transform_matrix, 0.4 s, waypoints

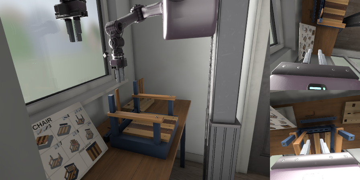R 409 -99 346, -1 0 -100, -15 -99 0, 34. L 456 191 577, 0 -1 -100, -100 8 0, 22. Base. Camera 57 740 546, 29 -91 -29, -96 -28 -7
right matrix: 0.989 -0.150 -0.007 0.409 -0.150 -0.989 0.000 -0.099 -0.007 0.001 -1.000 0.346; gripper: 0.034
left matrix: -0.078 -0.997 0.003 0.456 -0.997 0.077 -0.005 0.191 0.005 -0.003 -1.000 0.577; gripper: 0.022
base: 0.000 0.000 0.000

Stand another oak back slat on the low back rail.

right matrix: 0.985 -0.170 -0.008 0.422 -0.170 -0.985 -0.004 -0.243 -0.007 0.005 -1.000 0.330
left matrix: -0.077 -0.997 0.003 0.456 -0.997 0.077 -0.005 0.190 0.005 -0.003 -1.000 0.578
